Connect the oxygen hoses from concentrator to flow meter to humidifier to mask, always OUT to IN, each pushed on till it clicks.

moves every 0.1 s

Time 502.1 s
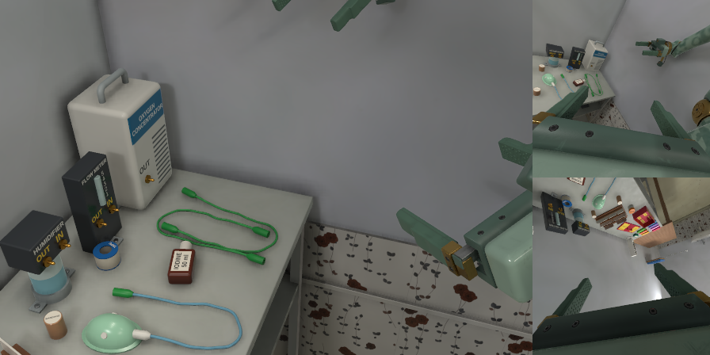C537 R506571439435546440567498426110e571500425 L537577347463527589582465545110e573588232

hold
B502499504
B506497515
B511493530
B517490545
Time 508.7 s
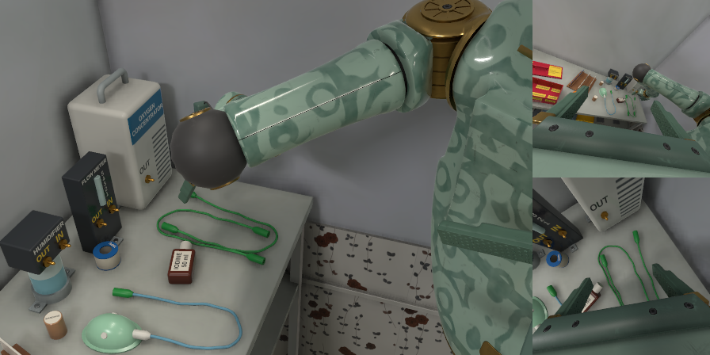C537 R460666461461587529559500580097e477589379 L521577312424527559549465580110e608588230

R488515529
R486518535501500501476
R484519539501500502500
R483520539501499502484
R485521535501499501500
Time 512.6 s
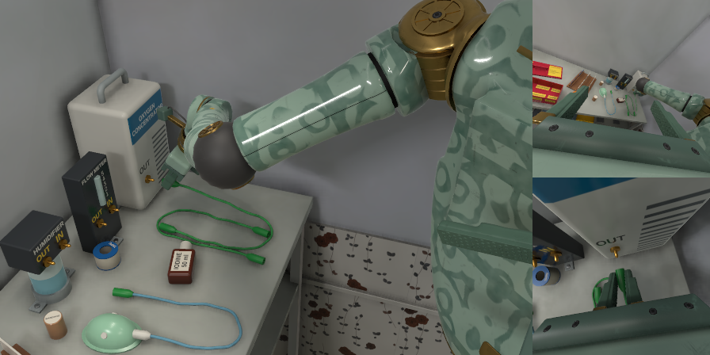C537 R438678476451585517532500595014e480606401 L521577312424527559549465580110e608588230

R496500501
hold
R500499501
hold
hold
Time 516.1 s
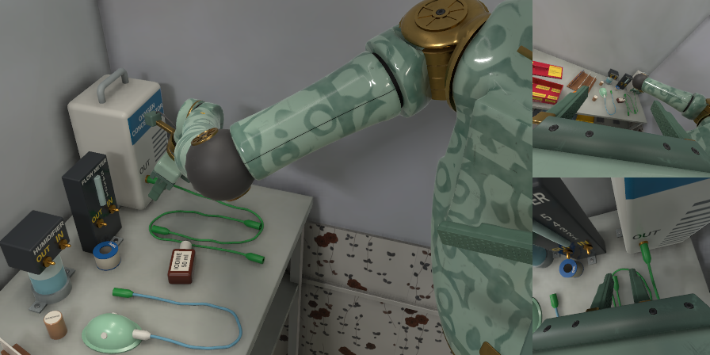C537 R436674460450585516531500595028e480602386 L521577312424527559549465580110e608588230

R502530481
R501527492
R501518497
R501509499
R500503500
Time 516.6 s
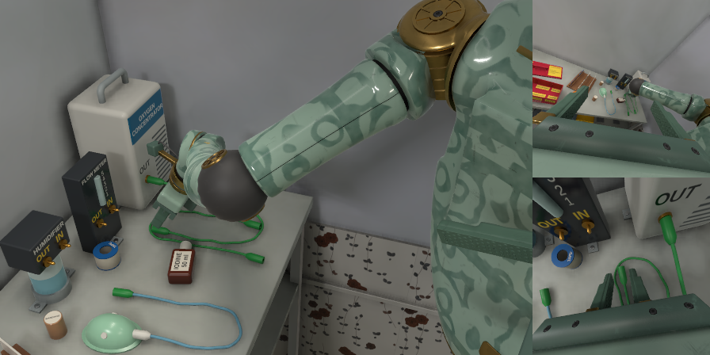C537 R437685455451586516530500595028e484607384 L521577312424527559549465580110e608588230

hold
hold
R501500500
hold
hold
hold
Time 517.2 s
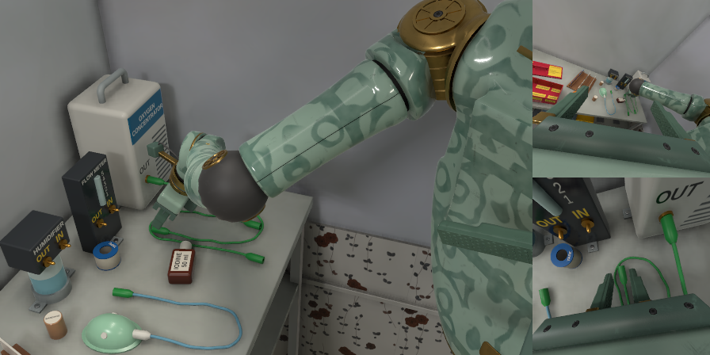C537 R437686455451586516530500595028e484607384 L521577312424527559549465580110e608588230

R498506501500499500497
R495513502
R496516503
R497513503
R499509504
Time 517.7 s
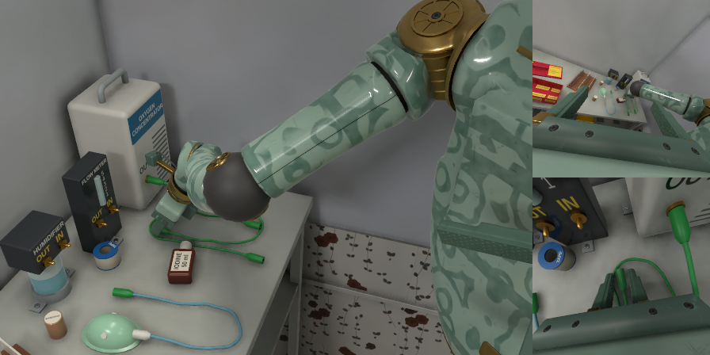C537 R435692456451586515530500596025e485610388 L521577312424527559549465580110e608588230

R501505504
R502502504
R502501504
R501503503
R501504501500500500496
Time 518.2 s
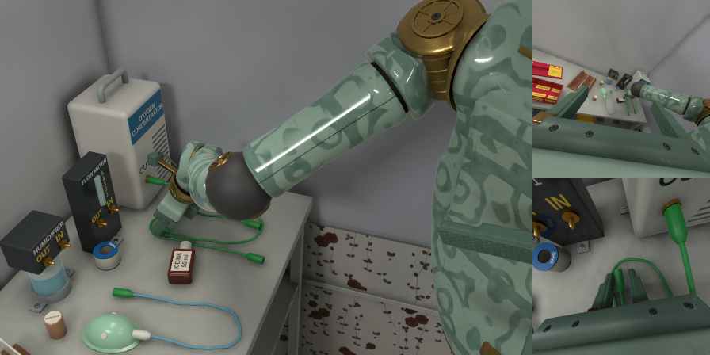C537 R436693457450586515530500596025e485611390 L521577312424527559549465580110e608588230

R501505501
hold
R501505501501499499478
hold
R501505502501500499500
hold
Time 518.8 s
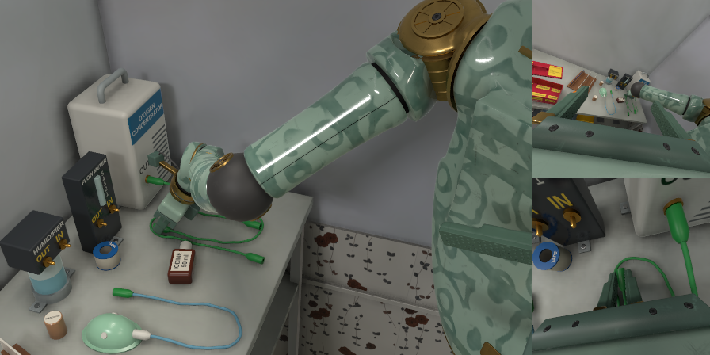C537 R436693457449585514529501596014e485612390 L521577312424527559549465580110e608588230

R501505502
hold
hold
R500501501500500500500
hold
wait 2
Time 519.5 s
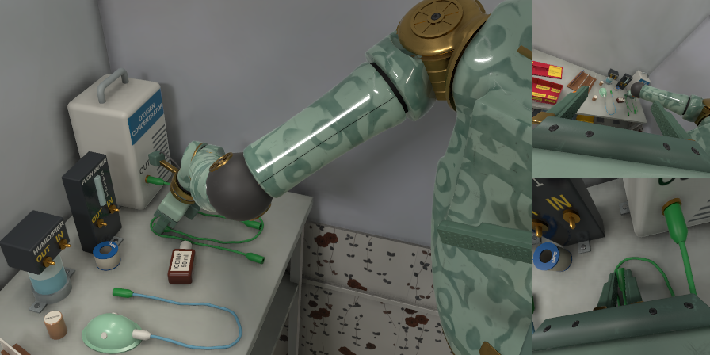C537 R436693457449585514529502596014e485612390 L521577312424527559549465580110e608588230

R500500500500500500500
hold
hold
hold
hold
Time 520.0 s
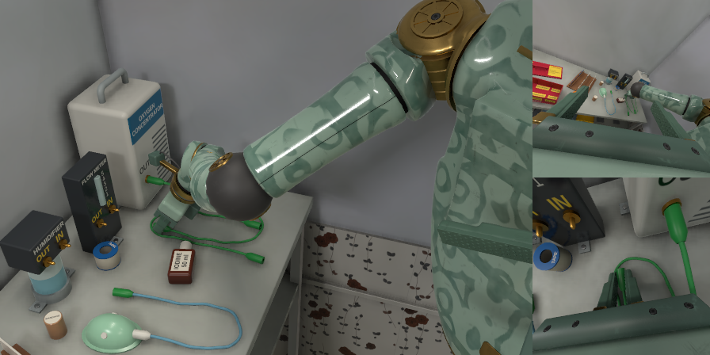C537 R436693457449585514529502596014e485612390 L521577312424527559549465580110e608588230

R500500500500500500530
hold
hold
hold
R500499500
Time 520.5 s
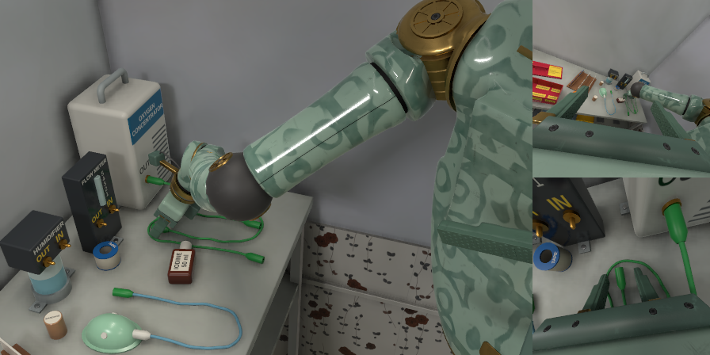C537 R436693457449585514529502596044e485612390 L521577312424527559549465580110e608588230

R500496500501500499500
R501493500
R501492500501500499500
R501494500
R500497500
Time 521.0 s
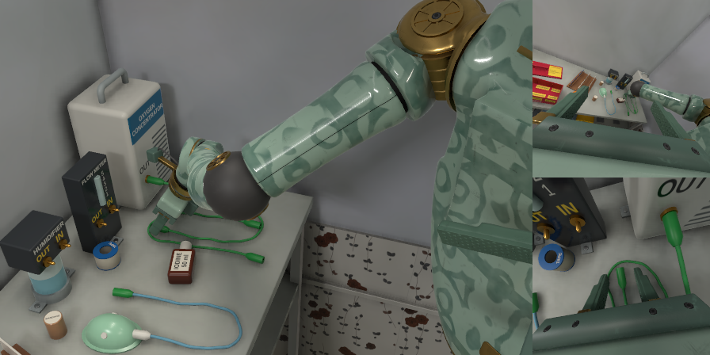C537 R436690457450585515529500596044e484610388 L521577312424527559549465580110e608588230

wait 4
R501499501
hold
hold
hold
R498503500500500500481
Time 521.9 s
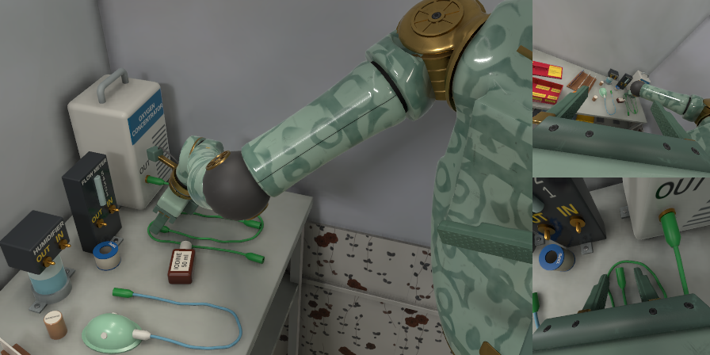C537 R436690457450585515529500596044e484610388 L521577312424527559549465580110e608588230

R496507500
R497509500
R500509500500500500496
R501506500
R501503500
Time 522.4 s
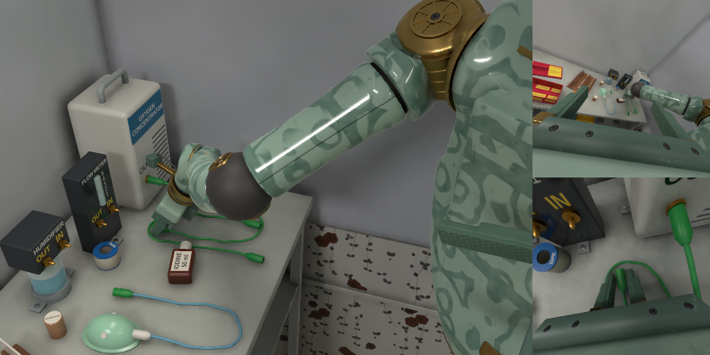C537 R435694457450586515529500596021e485612390 L521577312424527559549465580110e608588230

hold
hold
R500501500500500500479
hold
hold
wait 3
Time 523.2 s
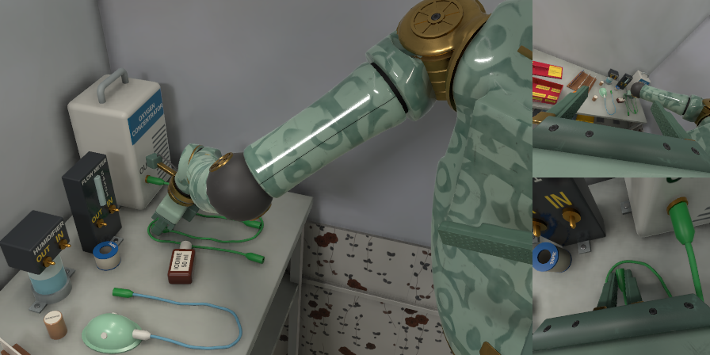C537 R435694457450585515529501596014e485612390 L521577312424527559549465580110e608588230

R501490501
R503478501
R510468498
R519462496
R527461495
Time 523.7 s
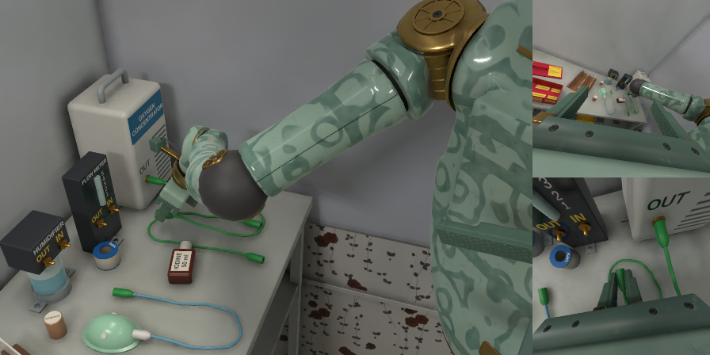C537 R439682456450585515529500596014e483607384 L521577312424527559549465580110e608588230

R530462494499501499500
R522465492
R507471491
R484489492500500500500
R465507492
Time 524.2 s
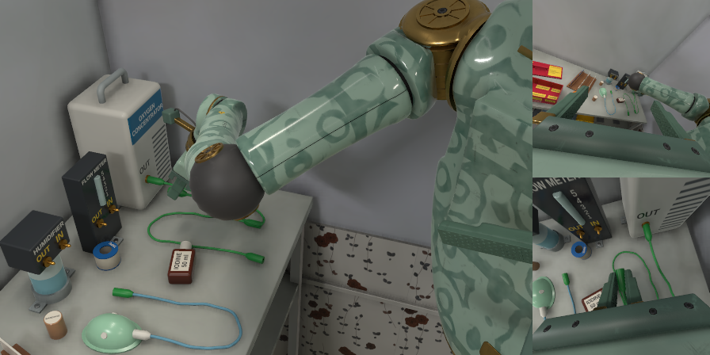C537 R445667453451586515530500595014e482599376 L521577312424527559549465580110e608588230

R459520493500500501500
R464525493
R472521496501500501500
R477513500
R482507504
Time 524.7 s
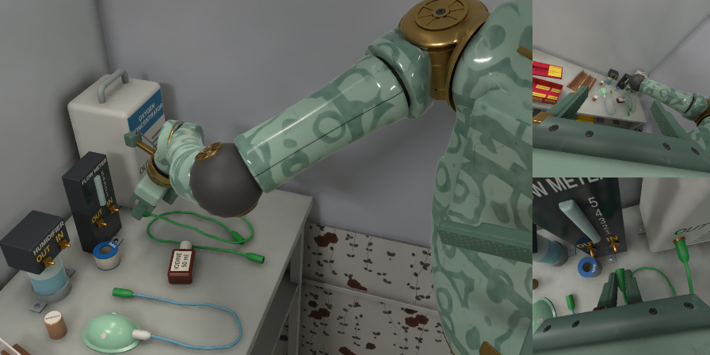C537 R427677449450585515530500595014e482602381 L521577312424527559549465580110e608588230

R486503505
R492501503
R496500501
hold
hold
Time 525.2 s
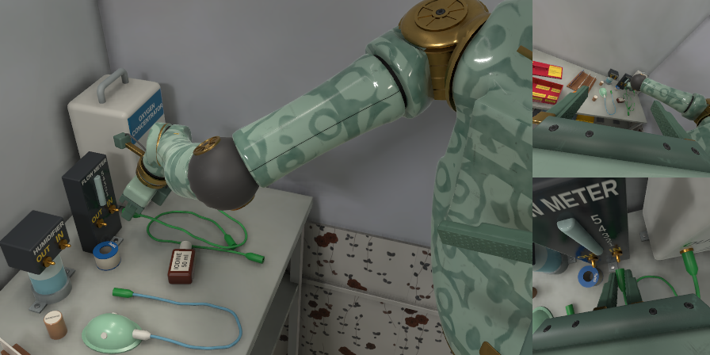C537 R423678451450585516530500595014e481602384 L521577312424527559549465580110e608588230

hold
hold
R498500501
R496501502
R494500503
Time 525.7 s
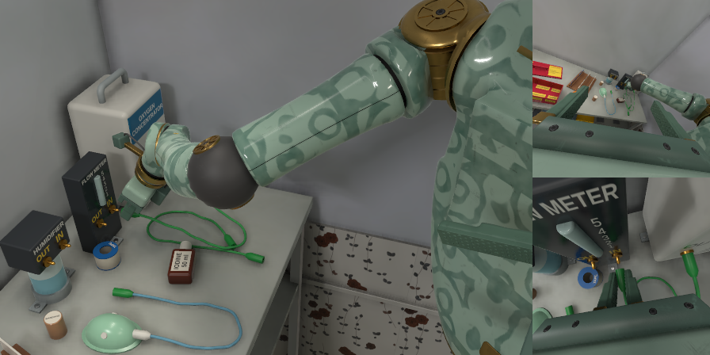C537 R422678451450585516530500595014e481602385 L521577312424527559549465580110e608588230

R494500503500500501500
R493499502
R493499503
R492499503
R491500503
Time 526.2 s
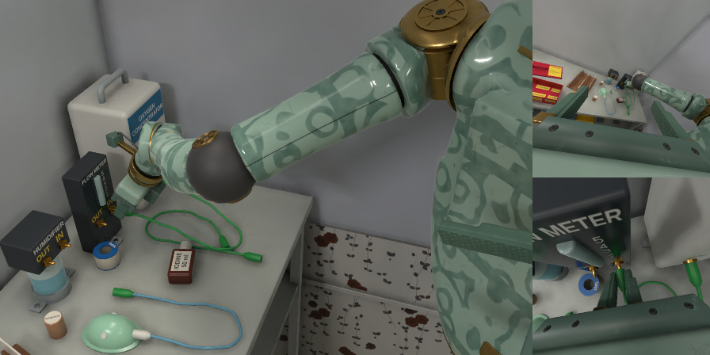C537 R419678452450585515530500595014e480602388 L521577312424527559549465580110e608588230

R490499504
R489499505
R488500505
R487499505
hold
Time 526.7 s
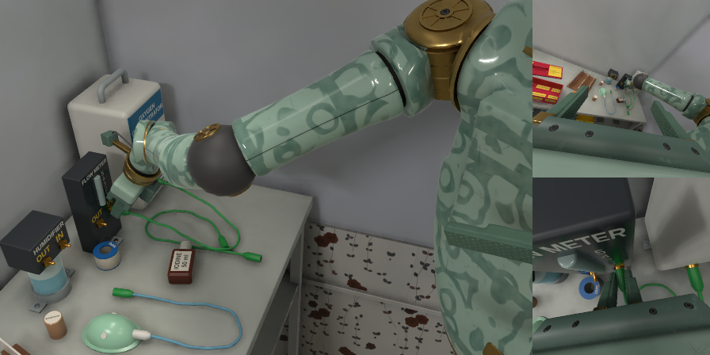C537 R417678453451586515530500595014e479601390 L522577311424527559549465580110e608588230

hold
R487500506
hold
hold
R492500504
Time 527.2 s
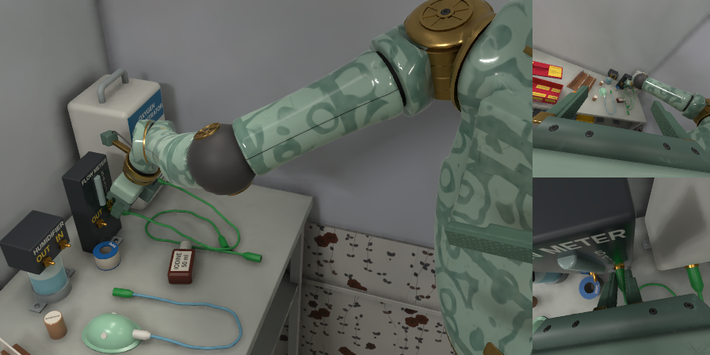C537 R417678453452586515530501595014e479601390 L522577311424527559549465580110e608588230

R496499502
R500499500
R502499499
R503499499
hold
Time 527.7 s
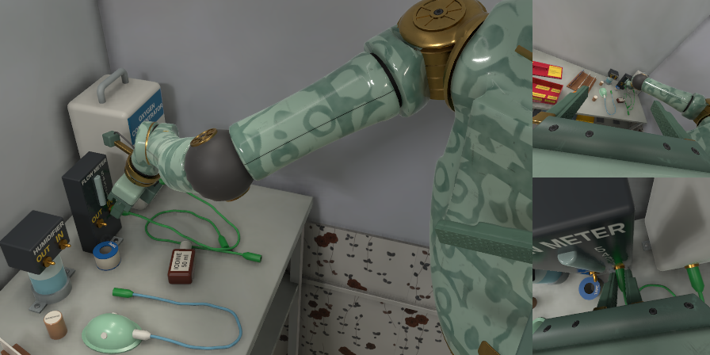C537 R417678453449585516530500595014e479602388 L520577312424527559549465580110e608588230

hold
R501499500500500499514
R501498500
R505489499500498500500
R511481497501495499500
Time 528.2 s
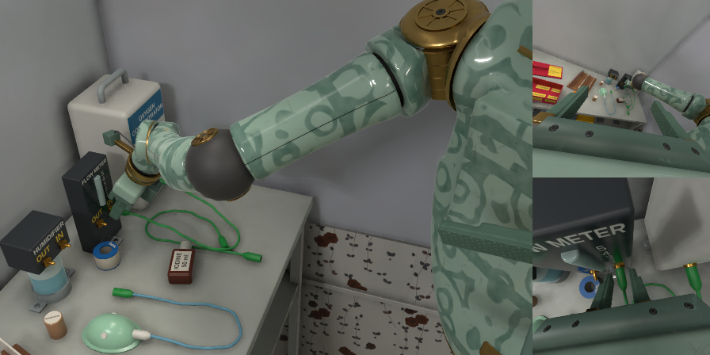C537 R418677452449585515529500596028e479601387 L521577312424527559549465580110e608588230

R517484495502485498500
R521493494503475496500e502504499
R523500495504470495500
R522504496504469495500
R522505496504469495500
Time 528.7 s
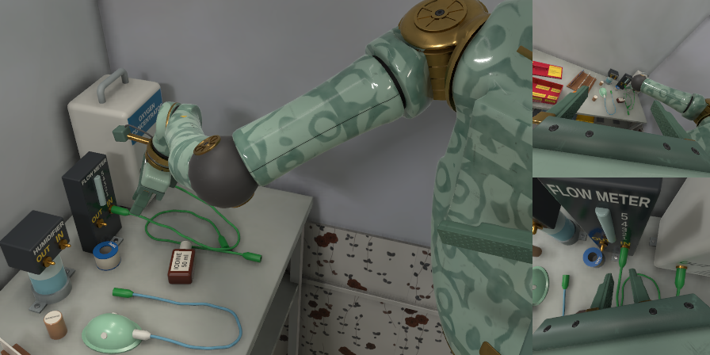C537 R429673450451587500487493599028e481603386 L521577312424527559549465580110e608588230

R523505495504469496500
R523504495504468496500
R523505496504468495500
R523505497504468495500
R523505497504469495500
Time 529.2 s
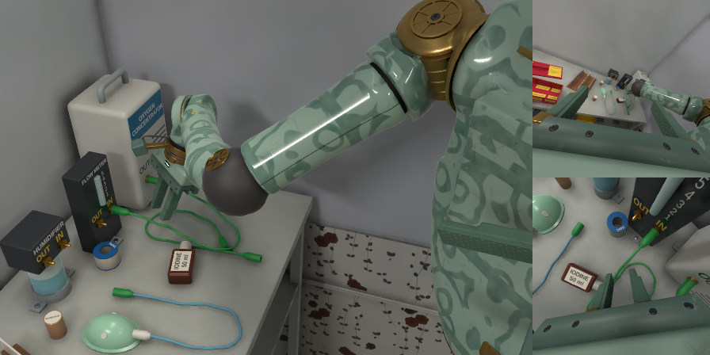C537 R441676448464591482435488575028e484611391 L521577312424527559549465580110e608588230

R524504497505469496500
R524504497505469496500
R524504497504468495500
R524504497504468495500
R524504498504469495500
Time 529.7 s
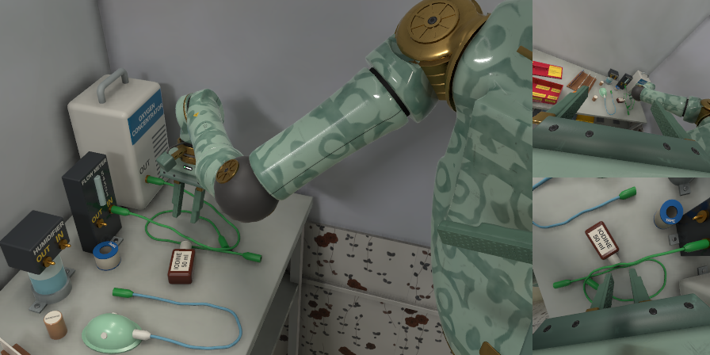C537 R453678447483595475404490526028e488616394 L521577312424527559549465580110e608588230

R524505498504469495497
R524505498504468495497
R524504499504469496500
R523506500504471496500
R520508500504474496500
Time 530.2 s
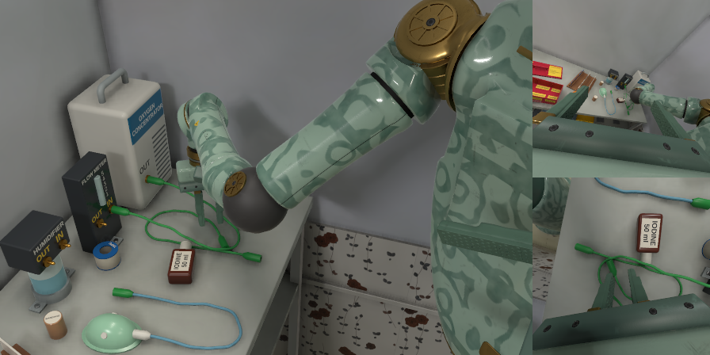C537 R466681447503598479405497470025e491619392 L521577312424527559549465580110e608588230

R513511500503483497500
R506513500501493499500
R502511500500498500500
R500505500500499500500
R500501500
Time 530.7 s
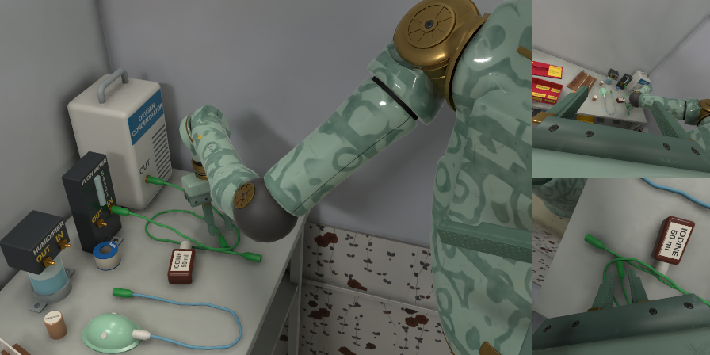C537 R469686447509598483411500455025e494623391 L521577312424527559549465580110e608588230

hold
hold
hold
R501502499495502498500
R502505498490503496500
R502507498488504495500
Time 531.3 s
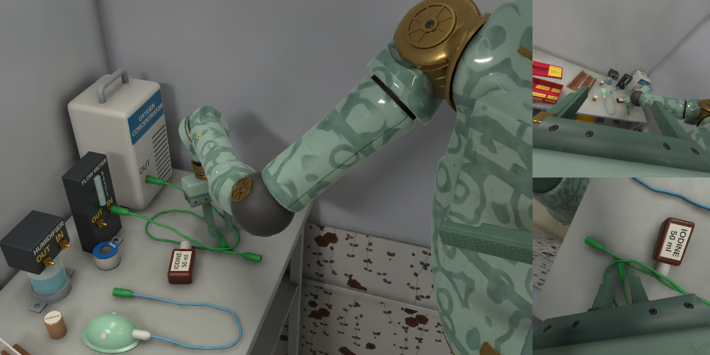C537 R470687446511596476410500457025e492622395 L521577312424527559549465580110e608588230

R502508498488504495500
R501509498490504496500
R501510499493503497500
R501511499
R501510500499500500494
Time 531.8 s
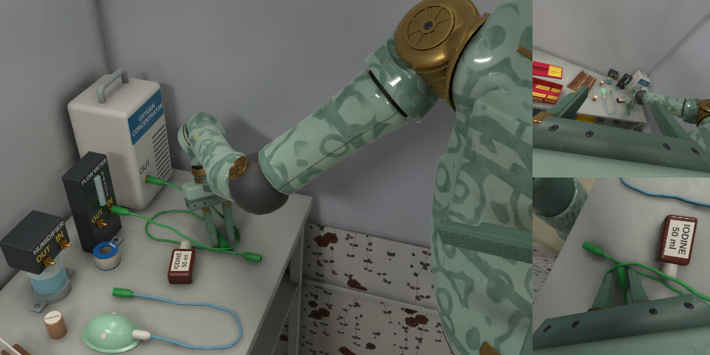C537 R471693445517591461408500462025e491622405 L521577312424527559549465580110e608588230

R500506500
hold
R500501500
hold
R500500500500500500481
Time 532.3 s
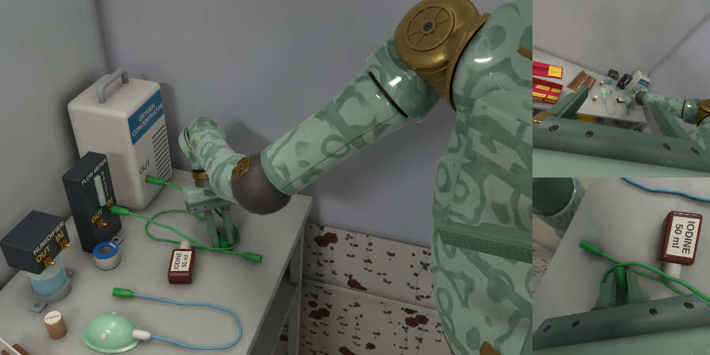C537 R470694445516591461408500462014e492622406 L521577312424527559549465580110e608588230

hold
hold
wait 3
R501489500
R500476500500502500500
R497466498500511500500
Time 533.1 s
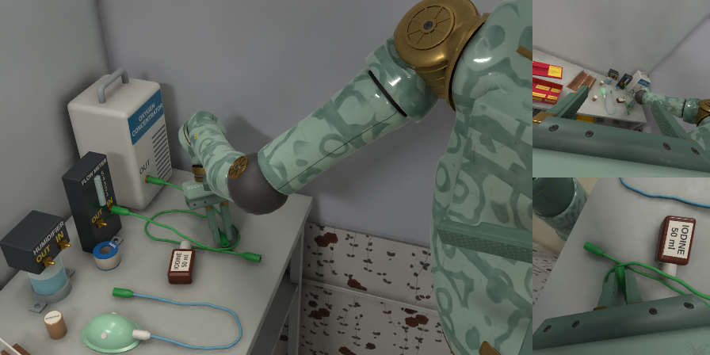C537 R470690445515591461407500463014e490621404 L521577312424527559549465580110e608588230

R495462496500521500500
R493463496499527500500
R491467496499529500500
R490471497499530500500e487480491
R489475496499530500500e490483489
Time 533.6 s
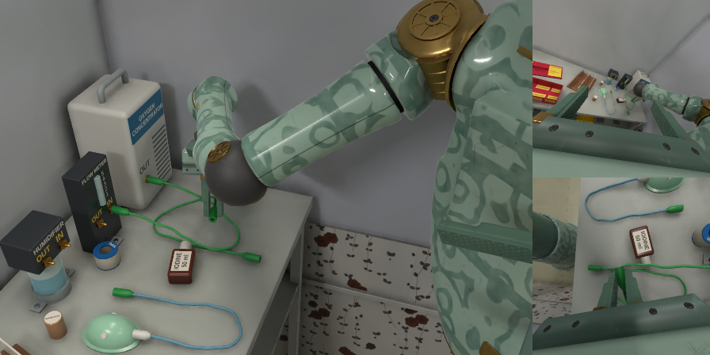C537 R466672444496591458400500509014e483611397 L521577312424527559549465580110e608588230

R485482495500530500500e497493487
R480489494500530500500e505505485
R476496494500529500500
R474501493500529501500
R473504492500530501500
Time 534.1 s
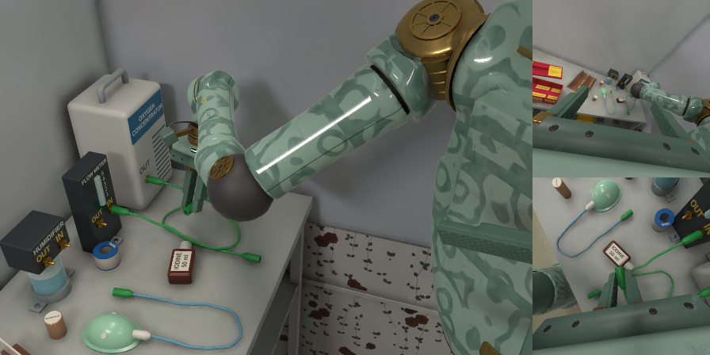C537 R455667440476591466419501559014e486613389 L521577312424527559549465580110e608588230

R472505493500531501500e509505479
R472506493501530501500e507500479
R472506494501530501500e505497478
R474507496501530501500
R475508498501530501500
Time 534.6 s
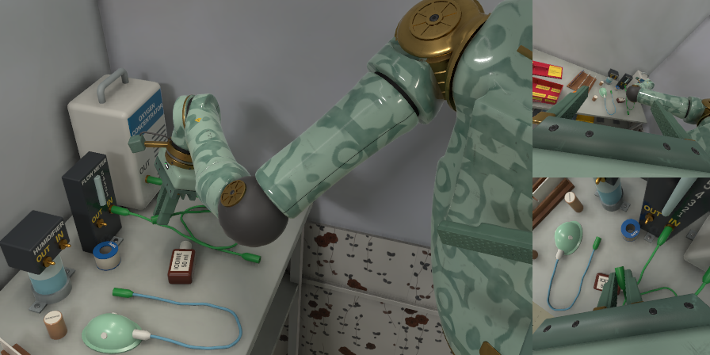C537 R441670436461591484462501592014e490614379 L521577312424527559549465580110e608588230

R477509500501530501500
R478511503500530501500
R478511505500530502500
R478512506501528501500
R478511507501523500500
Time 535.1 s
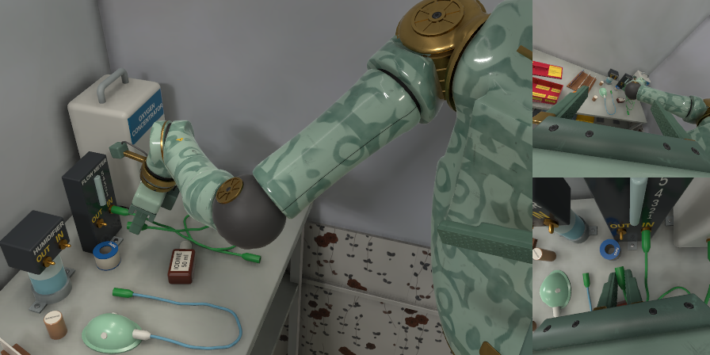C537 R429676437457590506515501599014e489609374 L521577312424527559549465580110e608588230

R479508507501517500500
R481505507501509501500
R485502505
R491501504
R496500501
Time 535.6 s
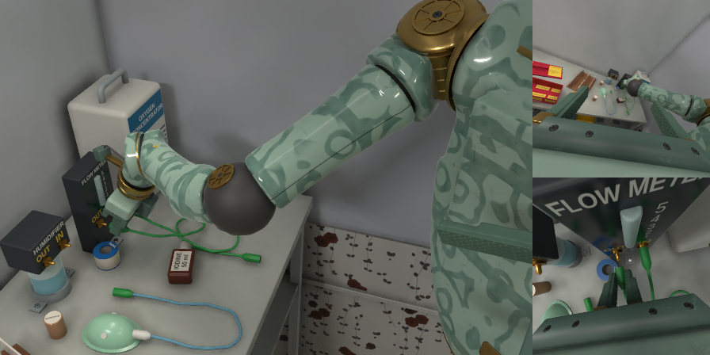C537 R420679440459590513530500595014e486607379 L521577312424527559549465580110e608588230

hold
hold
R498501502
R496502503
R494501503
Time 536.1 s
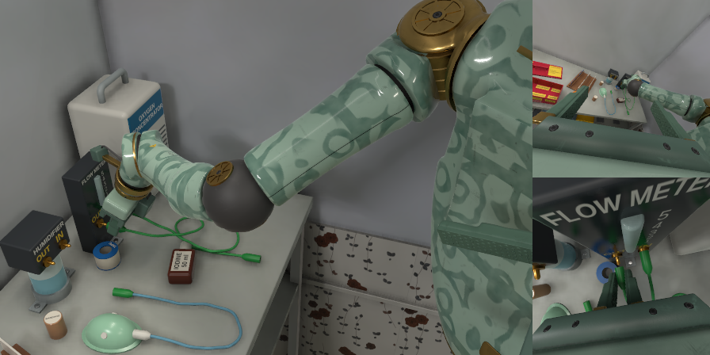C537 R419679440459590513530500595014e485608380 L521577312424527559549465580110e608588230

R494500503
R493499503
R493500503
R491501503
R490501503
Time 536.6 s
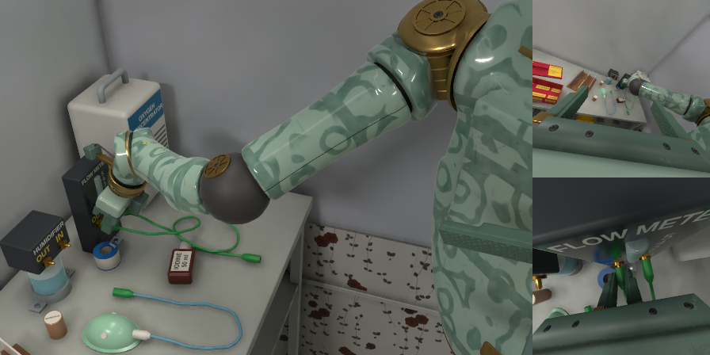C537 R415679441459590513530500595014e484607383 L521577312424527559549465580110e608588230

R489501504
R488501504
R485501506
R483501507
R483501507501499503500
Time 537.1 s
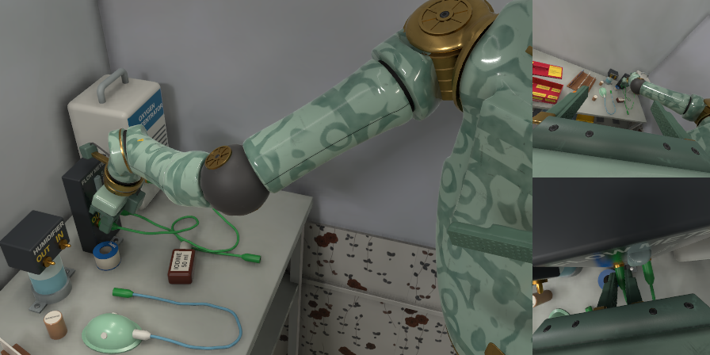C537 R415679441462591512530500595014e483607387 L522577311424527559550465580110e608588230

hold
hold
R489501504
R495501502
R499501501
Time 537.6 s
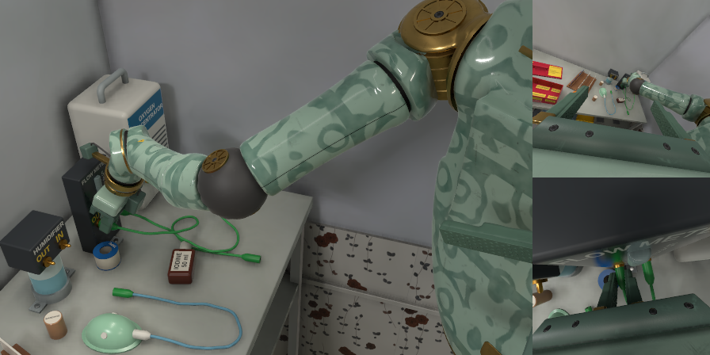C537 R415679441460591512530500595014e483607385 L521577312424527559549465580110e608588230

R502501500
R502501499
R502501499
hold
hold
R501501500499500499514
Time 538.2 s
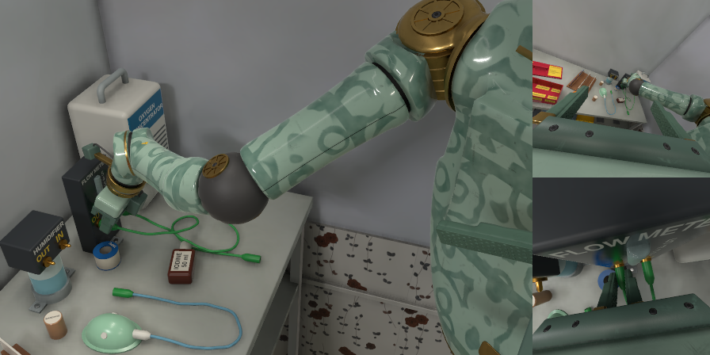C537 R415679441458590513530500596014e484607383 L520577312424527559549465580110e608588230

R500499500
R505490499500498500500
R510481497500495500500
R516484495500486500500
R520492494500477499500
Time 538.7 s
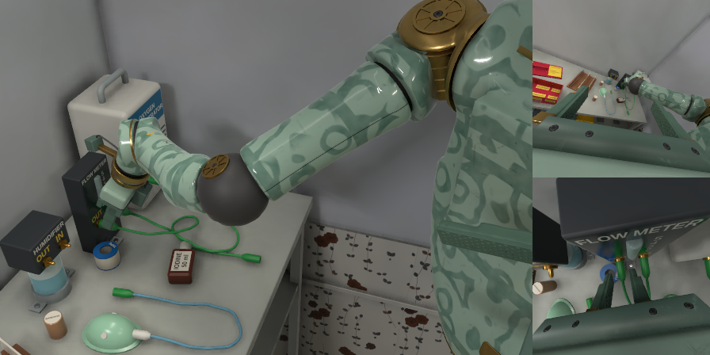C537 R419674440457590509520500598028e484606380 L521577312424527559549465580110e608588230

R522498495500471499500
R521502496500469499500
R520503496500469499500
R521503496500469499500
R522503496499469500500
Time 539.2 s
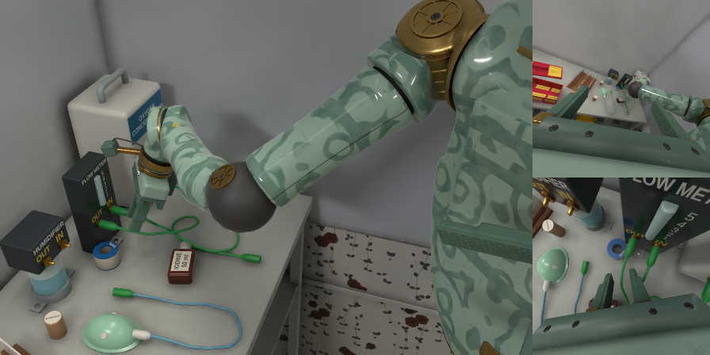C537 R430674438459590486467499594028e486611384 L521577312424527559549465580110e608588230

R522503496499469500500
R522503496500469499500
R522503496500469499503
R523503496500469499500
R523502497500469500500
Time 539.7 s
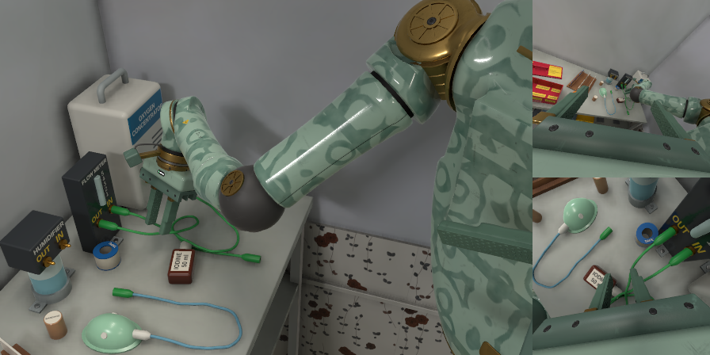C537 R442675437473590467421499562031e489618391 L521577312424527559549465580110e608588230

R523503497500469500500
R523503497500469499500
R523503498500469499500
R524503498500469499500e496496504
R524502499500469499500e487485498
